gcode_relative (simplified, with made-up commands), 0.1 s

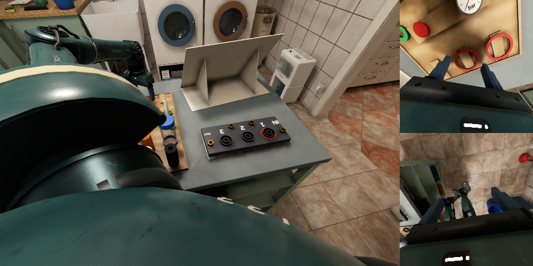R 327 -336 294, 1 -1 -100, -38 -92 1, 110. L 301 711 41, 0 0 -100, -44 90 0, 72. Base. Head 50 49. Camera 79 59 520, 42 50 -76, 76 -65 0

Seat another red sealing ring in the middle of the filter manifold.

T2 G91 G1 X0.1 Y0.1 Z-4.2
